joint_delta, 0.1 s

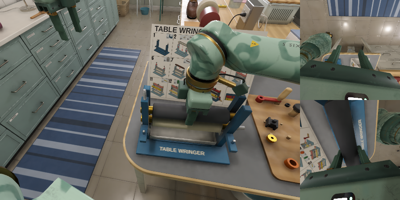R joints 107 7 -95 94 -116 103 126, 448 34 144, 0 0 -100, -95 -31 0, 44. L joints 141 64 -117 83 -120 127 -116, 497 464 286, -1 1 -100, 100 5 0, 54. Torso joints 262. Base. Head 25 49. Camera 170 33 494, 60 28 -75, 42 -91 0

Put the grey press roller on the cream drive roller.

R496499498500498497504490 L501501500502500500500500 B500500500
